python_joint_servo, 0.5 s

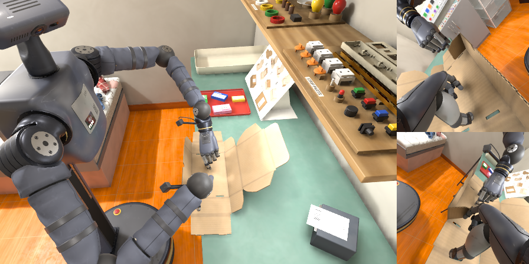R joints 31 41 -40 106 74 -77 -46, 447 -144 903, 2 -5 -100, 6 100 -5, 53, tips 15 0 125, 15 92 125, 6 43 74, -10 40 66, -22 39 60. L joints 76 35 -107 93 96 -30 -48, 501 49 867, 19 -1 -98, 6 100 0, 38, tips 13 -10 124, 14 -82 125, 6 -44 73, -10 -41 65, -22 -39 59. Torso joints 763. Base. Camera 449 -629 1664, 2 74 -68, 100 -6 -4
right.servo_j([0.541, 0.710, -0.701, 1.850, 1.298, -1.347, -0.794])
right.gripper.move(0.053)
right.move_thumb(0.015, 0.000, 0.125)
right.move_index(0.015, 0.092, 0.125)
right.move_middle(0.006, 0.043, 0.074)
right.move_ring(-0.010, 0.040, 0.066)
right.move_little(-0.022, 0.039, 0.060)
left.servo_j([1.324, 0.607, -1.865, 1.625, 1.676, -0.529, -0.840])
left.gripper.move(0.038)
left.move_thumb(0.013, -0.010, 0.124)
left.move_index(0.014, -0.082, 0.125)
left.move_middle(0.006, -0.044, 0.073)
left.move_ring(-0.010, -0.041, 0.065)
left.move_little(-0.022, -0.039, 0.059)
torso.move(0.763)
base.move(0.000, 0.000, 0.000)

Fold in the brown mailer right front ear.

right.servo_j([0.552, 0.631, -0.765, 1.826, 1.264, -1.387, -0.700])
right.move_thumb(0.015, 0.001, 0.124)
right.move_index(0.015, 0.094, 0.125)
right.move_middle(0.006, 0.043, 0.075)
right.move_little(-0.021, 0.039, 0.060)
left.servo_j([1.290, 0.598, -1.860, 1.588, 1.711, -0.536, -0.896])
left.gripper.move(0.036)
left.move_thumb(0.015, -0.013, 0.125)
left.move_index(0.015, -0.082, 0.125)
left.move_little(-0.021, -0.039, 0.059)
torso.move(0.762)
